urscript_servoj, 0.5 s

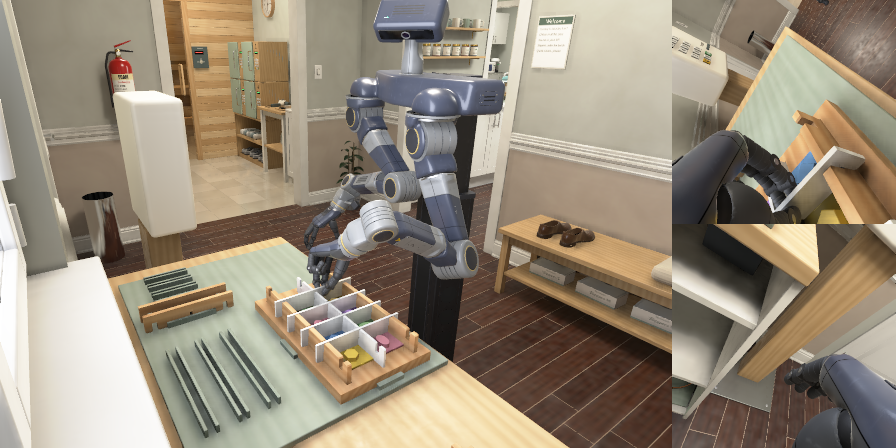R joints 84 -50 -3 122 36 -70 -94, 211 -240 786, 0 0 -100, 100 0 0, 96, tips 15 -12 123, 21 106 124, 4 106 125, -13 107 122, -28 104 102. L joints 91 27 -61 108 69 -99 -87, 388 303 935, 34 3 -94, -23 97 -5, 1, tips 15 -38 124, 24 -54 125, 7 -54 125, -10 -40 61, -20 -38 55. Torso joints 623. Base. Camera 656 1145 1448, -31 -87 -37, -94 33 1
servoj([1.4678, -0.8799, -0.0564, 2.1320, 0.6358, -1.2256, -1.6438]) # right
rq_move(0) # right
set_thumb([0.015, -0.012, 0.123]) # right
set_index([0.021, 0.106, 0.124]) # right
set_middle([0.004, 0.106, 0.125]) # right
set_ring([-0.013, 0.107, 0.122]) # right
set_little([-0.028, 0.104, 0.102]) # right
servoj([1.5849, 0.4650, -1.0715, 1.8801, 1.1968, -1.7340, -1.5266]) # left
rq_move(251) # left
set_thumb([0.015, -0.038, 0.124]) # left
set_index([0.024, -0.054, 0.125]) # left
set_middle([0.007, -0.054, 0.125]) # left
set_ring([-0.010, -0.040, 0.061]) # left
set_little([-0.020, -0.038, 0.055]) # left
set_torso([0.623])
set_base([0.000, 0.000, 0.0000])

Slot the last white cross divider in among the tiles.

servoj([1.5948, 0.4482, -1.0811, 1.8729, 1.1813, -1.7301, -1.5460]) # left
rq_move(241) # left
set_thumb([0.015, -0.035, 0.124]) # left
set_index([0.024, -0.057, 0.125]) # left
set_middle([0.007, -0.057, 0.125]) # left
